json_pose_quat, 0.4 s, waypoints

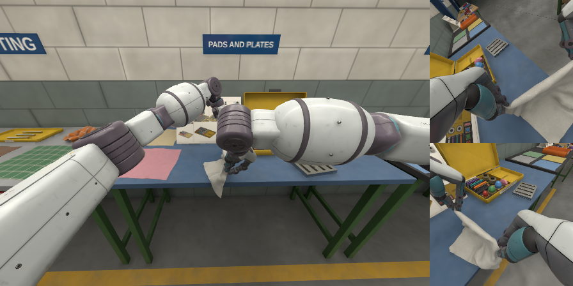R 688 -52 963, 30 39 -87, 41 -88 -26, 0, tips 18 53 153, 30 63 155, 5 62 153. L 912 -53 970, 0 17 -99, 0 99 17, 0, tips 18 -53 153, 33 -59 154, 7 -63 155. Base. Camera 256 0 1305, 88 0 -48, 0 -100 0
{"right": {"position": [0.688, -0.052, 0.963], "rotation": [0.171, -0.950, -0.180, -0.189], "gripper": 0.000, "thumb": [0.018, 0.053, 0.153], "index": [0.030, 0.063, 0.155], "middle": [0.005, 0.062, 0.153]}, "left": {"position": [0.912, -0.053, 0.970], "rotation": [0.001, -0.001, 0.996, 0.085], "gripper": 0.000, "thumb": [0.018, -0.053, 0.153], "index": [0.033, -0.059, 0.154], "middle": [0.007, -0.063, 0.155]}, "base": [0.000, 0.000, 0.000]}

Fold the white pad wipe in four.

{"right": {"position": [0.688, -0.083, 0.928], "rotation": [0.171, -0.951, -0.178, -0.189], "thumb": [0.024, 0.080, 0.141], "index": [0.029, 0.042, 0.146], "middle": [0.007, 0.055, 0.150]}, "left": {"position": [0.913, -0.086, 0.931], "rotation": [0.004, 0.001, 0.996, 0.084], "thumb": [0.025, -0.079, 0.142], "index": [0.028, -0.043, 0.147], "middle": [0.007, -0.052, 0.150]}}
